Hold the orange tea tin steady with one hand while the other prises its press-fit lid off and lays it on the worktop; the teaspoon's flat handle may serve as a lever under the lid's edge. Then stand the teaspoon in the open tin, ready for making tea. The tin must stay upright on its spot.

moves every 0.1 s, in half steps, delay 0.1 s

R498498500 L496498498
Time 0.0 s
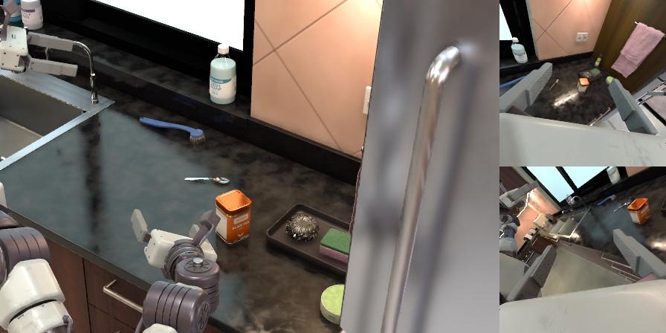C535 R473737538469521593589542520104e466760430 L420700624593528524525500403104e307695641

R498504500 L496504498
R498516498e502516500 L498516500e502518500
R496532498e500536500 L498534500e502538500
R498548498e500550500 L498550500e502552502
R498558500e496552500 L498558498e500556502
R498558500e496552500 L498556498e500554502
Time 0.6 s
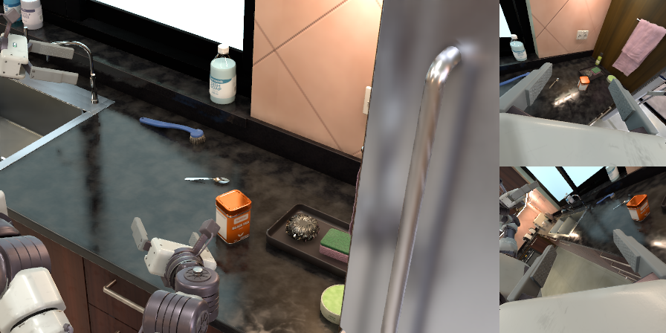C535 R473744538469521593589542520104e465768430 L420707624593528524525500403104e307703641

R496550500e500550500 L496550498e500552500
R496546498e502548502 L496546500e500550500
R498544498e502546500 L496546500e500548500
R498540498e504542500 L498540500e500546500
R498528500e508534500 L498528498e502536498
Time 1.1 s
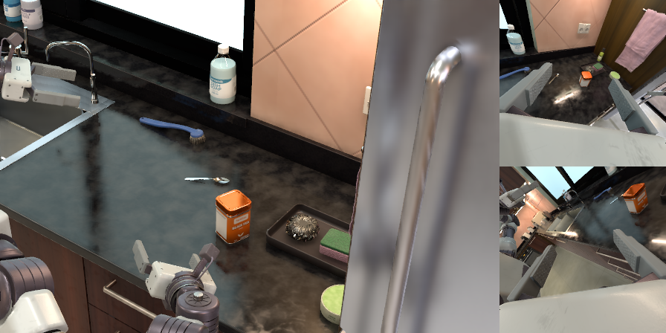C535 R473755538469521593589542520104e465778430 L420719624593528524525500403104e307713641

hold
hold
hold
hold
hold
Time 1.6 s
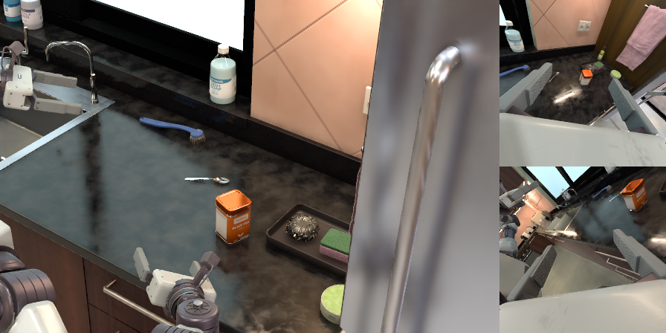C535 R473759538469521593589542520104e466782430 L420722624593528524525500403104e307717641

hold
Re504506508
Re507516516
Re509522522
R498500502500500500486e513520524 L500500500500500500494
R504504512500498498500e515508519 L510506500500498502500
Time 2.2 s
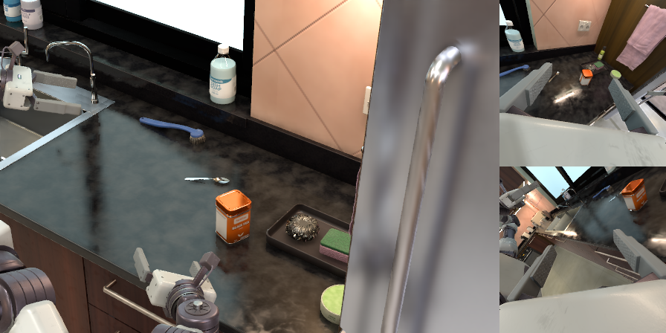C535 R473759538469521593589542520104e467785433 L420722624593528524525500403104e307717641

R513512526502496494500 L526518499498496504500
R528524553502492490500 L554536500496494508500
R540534573504488488500 L580550501494490512500e608464510
R547542588504486486500 L596562501493488516500e626452500
R549544592506486486500e565448544 L600562499493486516500e624444488
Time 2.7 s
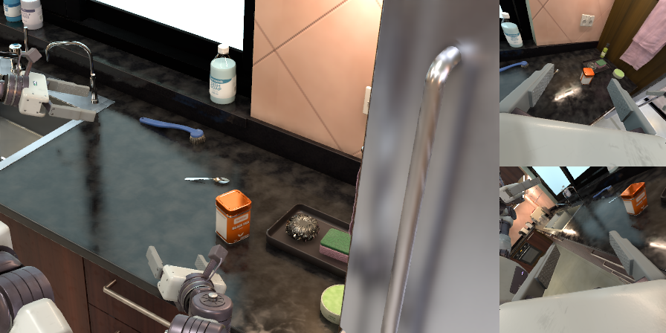C535 R478764550465521591589536526090e477779439 L431730624590535528530498405098e326711643

R545540584505488484500e562450552 L592560499493488516500e619460484
R541536577504488486500e558464560 L582554499494488514500
R540534573504490486500e552478568 L578552499494488514500
R541536577504490486500e547502588 L580554499494488514500e605488476
R543536582504490486500 L588556501494488514500e605488468
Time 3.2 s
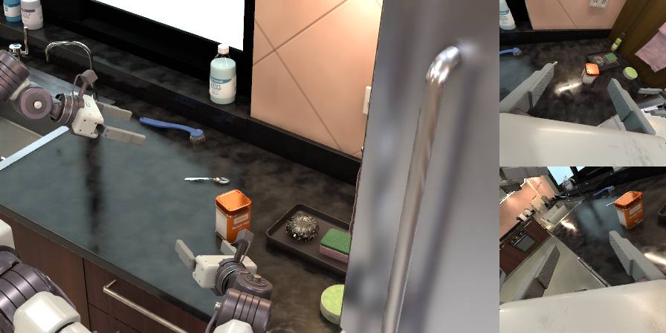C535 R490774569457522588589525537090e490772454 L454744624581548534540498408098e354704638

R545540588504486486500 L594558501494488514500e609502466
R545542594505486484500 L598562499493488516500e615518462
R545542596505486482500 L600564499493488516500e616528456
R545542594505486484500 L598564499491486516500
R543540589505486484500 L596562499492486514500
